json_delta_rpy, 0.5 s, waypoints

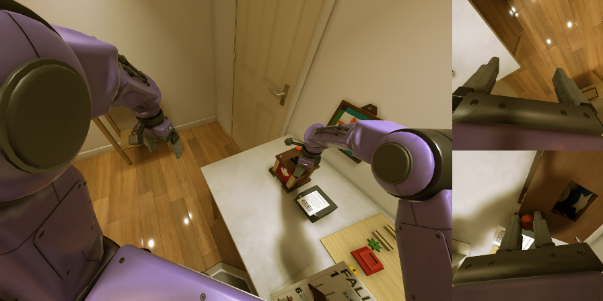R 590 -168 155, 0 0 -100, 98 -20 0, 23. L 401 330 329, 0 0 -100, 0 100 0, 94. Base. Camera 126 24 714, 64 20 -74, 30 -95 0

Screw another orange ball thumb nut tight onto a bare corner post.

{"right": {"position": {"x": 0.7, "y": -0.3, "z": 0.5}, "rotation": {"roll": 0.0, "pitch": 0.0, "yaw": -19.5}, "grip": 0.15}, "left": {"position": {"x": -0.6, "y": 0.2, "z": 0.4}}, "base": {"forward": -0.2, "left": 0.0, "turn_left": 0.0}}
